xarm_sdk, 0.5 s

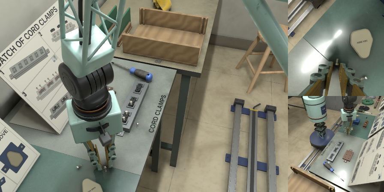R 631 -340 23, 0 0 -100, 82 58 0, 18. Camera 394 28 726, 21 -67 -71, -96 -29 0
arm.set_servo_cartesian([631.2, -340.2, 23.3, 180.0, 0.0, 125.2])
arm.set_gripper_position(85)

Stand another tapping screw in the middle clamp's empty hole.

arm.set_servo_cartesian([631.2, -340.2, 22.0, 179.9, 0.0, 125.1])
arm.set_gripper_position(2)
